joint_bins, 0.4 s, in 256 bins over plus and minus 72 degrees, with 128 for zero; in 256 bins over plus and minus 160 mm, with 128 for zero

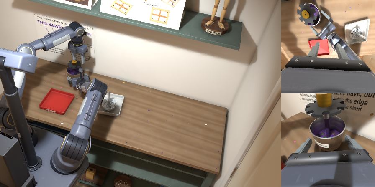R joints -15 80 11 66 141 17 -2, 673 191 49, 61 69 -40, 75 -66 0, 110. L joints -5 52 31 45 -42 97 -159, 608 117 278, 0 0 -100, -7 -100 0, 55. Torso joints 513. Base. Camera -615 -737 1520, 66 23 -72, 41 -91 8

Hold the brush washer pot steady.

128 137 136 112 118 119 132 255 128 128 128 128 128 128 128 128 128 128 128 128
